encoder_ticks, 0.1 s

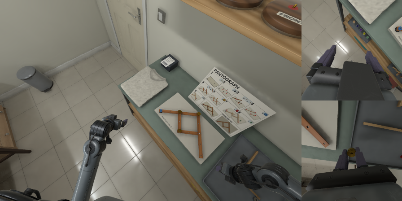R joints 54 85 -100 125 -51 -26 -43, 231 -397 101, 0 0 -100, -29 -96 0, 25. L joints -27 -1 4 132 -5 -77 2, 369 261 157, 47 2 -88, 1 -100 -2, 94. Torso joints 569. Base. Camera 220 14 860, 42 10 -90, 23 -97 0
2660,3019,915,3466,1464,1748,1560,25,1743,2036,2088,3554,1988,1167,2072,94,569,0,0,2048

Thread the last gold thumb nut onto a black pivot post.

2689,2933,948,3422,1393,1762,1530,0,1743,2034,2089,3554,1987,1167,2070,94,569,0,0,2048
